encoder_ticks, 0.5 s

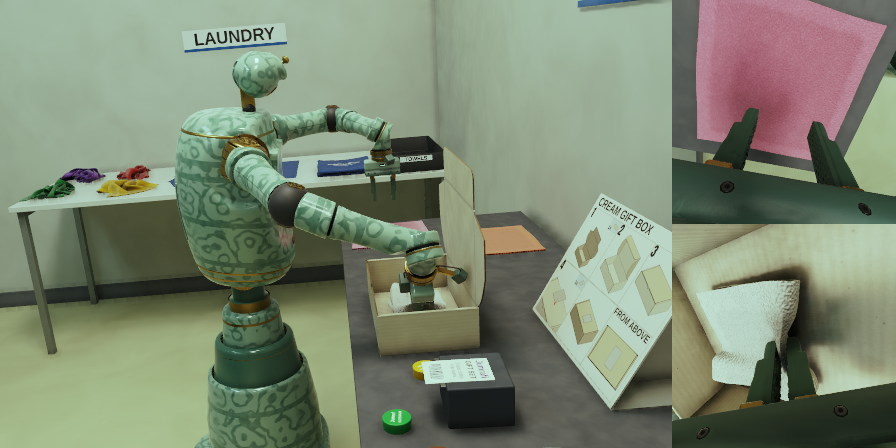R joints 75 70 -89 66 151 -89 12, 450 -466 29, -1 53 -85, -2 -85 -53, 8. L joints 99 46 -96 112 122 -103 8, 444 191 133, 0 -1 -100, -100 1 0, 49. Torso joints 339. Base. Camera 269 -1857 638, 1 96 -27, 100 -3 -8
2897,2849,1035,2798,3768,1032,2181,8,3177,2566,955,3324,3433,882,2136,49,339,0,0,2048

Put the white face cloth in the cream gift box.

2897,2848,1035,2793,3769,1029,2180,26,3177,2566,955,3325,3434,882,2137,49,339,0,0,2048
